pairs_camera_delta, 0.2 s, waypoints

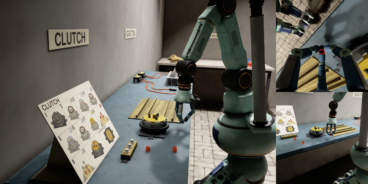R 218 132 1316, -2 97 24, -100 -1 -5, 11, tips 0 -15 146, 12 7 146, -11 6 146. Base. Camera 476, 3 -97 -24

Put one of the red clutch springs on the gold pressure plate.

position x=-26 y=-41 z=-17 rotation rx=+0.4 ry=-11.6 rz=-3.1 grip=-11 thumb thumb_x=+0 thumb_y=+11 thumb_z=-6 index index_x=-14 index_y=-8 index_z=-9 middle middle_x=+15 middle_y=-8 middle_z=-9 | base forward=-1 left=+0 turn_left=+0.0
